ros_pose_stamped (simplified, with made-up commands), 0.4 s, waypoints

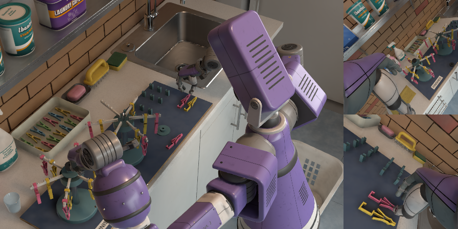R 473 -430 63, 0 0 -100, 100 -4 0, 20, tips 15 29 124, 24 64 125, 6 64 125, -10 40 66. L 329 399 449, 0 0 -100, -92 39 0, 90, tips 15 6 124, 23 -99 125, 6 -99 125, -10 -40 66. Base. Camera -263 1072 1477, 35 -65 -68, -88 -48 1
right_pose: {position: {x: 0.4733, y: -0.4303, z: 0.0632}, orientation: {x: -0.720, y: -0.694, z: 0.000, w: 0.000}}
right_gripper: {position: 0.0205}
right_thumb: {thumb_x: 0.0148, thumb_y: 0.0289, thumb_z: 0.1243}
right_index: {index_x: 0.0238, index_y: 0.0642, index_z: 0.1249}
right_middle: {middle_x: 0.0063, middle_y: 0.0645, middle_z: 0.1252}
right_ring: {ring_x: -0.0100, ring_y: 0.0401, ring_z: 0.0656}
left_pose: {position: {x: 0.3286, y: 0.3989, z: 0.4492}, orientation: {x: 0.552, y: -0.834, z: 0.001, w: 0.000}}
left_gripper: {position: 0.0901}
left_thumb: {thumb_x: 0.0152, thumb_y: 0.0057, thumb_z: 0.1240}
left_index: {index_x: 0.0235, index_y: -0.0994, index_z: 0.1253}
left_middle: {middle_x: 0.0062, middle_y: -0.0993, middle_z: 0.1250}
left_ring: {ring_x: -0.0099, ring_y: -0.0405, ring_z: 0.0660}
base: {forward: 0.0000, left: 0.0000, turn_left: 0.000}

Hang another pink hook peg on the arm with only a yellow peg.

right_pose: {position: {x: 0.4737, y: -0.4306, z: 0.0281}, orientation: {x: -0.720, y: -0.694, z: 0.000, w: 0.001}}
right_gripper: {position: 0.0211}
right_index: {index_x: 0.0238, index_y: 0.0643, index_z: 0.1249}
right_middle: {middle_x: 0.0063, middle_y: 0.0647, middle_z: 0.1252}
right_ring: {ring_x: -0.0100, ring_y: 0.0402, ring_z: 0.0652}
left_pose: {position: {x: 0.3293, y: 0.3989, z: 0.4493}, orientation: {x: 0.552, y: -0.834, z: 0.001, w: 0.000}}
left_gripper: {position: 0.0902}
left_thumb: {thumb_x: 0.0152, thumb_y: 0.0056, thumb_z: 0.1240}
left_index: {index_x: 0.0235, index_y: -0.0990, index_z: 0.1257}
left_middle: {middle_x: 0.0061, middle_y: -0.0996, middle_z: 0.1257}
left_ring: {ring_x: -0.0098, ring_y: -0.0406, ring_z: 0.0663}
base: {forward: 0.0000, left: -0.0001, turn_left: 0.000}
